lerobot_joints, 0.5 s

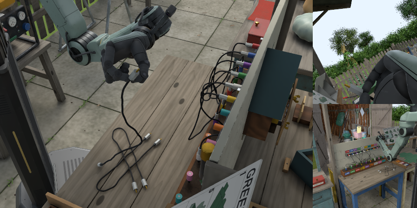R joints 49 25 104 -83 -86 115, 274 -594 504, -9 -95 -30, -95 -1 32, 0, tips 22 43 129, 25 63 131, 8 52 85, -14 49 76. Torso joints 822. Base. Camera 163 -1175 980, 21 70 -68, 96 -29 0
{"j1.pos": 48.5, "j2.pos": 24.6, "j3.pos": 104.5, "j4.pos": -82.6, "j5.pos": -85.5, "j6.pos": 114.7, "grip.pos": 0, "thumb_x.pos": 21.8, "thumb_y.pos": 43.0, "thumb_z.pos": 128.6, "index_x.pos": 25.1, "index_y.pos": 62.6, "index_z.pos": 130.7, "middle_x.pos": 8.1, "middle_y.pos": 51.9, "middle_z.pos": 84.9, "ring_x.pos": -13.5, "ring_y.pos": 49.1, "ring_z.pos": 76.3, "t1.pos": 822.1, "forward.pos": 0.0, "left.pos": 0.0, "turn_left.pos": 0.0}

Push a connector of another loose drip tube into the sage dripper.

{"j1.pos": 47.5, "j2.pos": 24.6, "j3.pos": 107.5, "j4.pos": -83.4, "j5.pos": -85.2, "j6.pos": 108.6, "grip.pos": 0, "thumb_x.pos": 22.9, "thumb_y.pos": 47.8, "thumb_z.pos": 126.7, "index_x.pos": 25.7, "index_y.pos": 58.2, "index_z.pos": 128.0, "middle_x.pos": 8.0, "middle_y.pos": 52.1, "middle_z.pos": 84.8, "ring_x.pos": -13.6, "ring_y.pos": 49.0, "ring_z.pos": 75.6, "t1.pos": 822.0, "forward.pos": 0.1, "left.pos": 0.0, "turn_left.pos": 0.0}
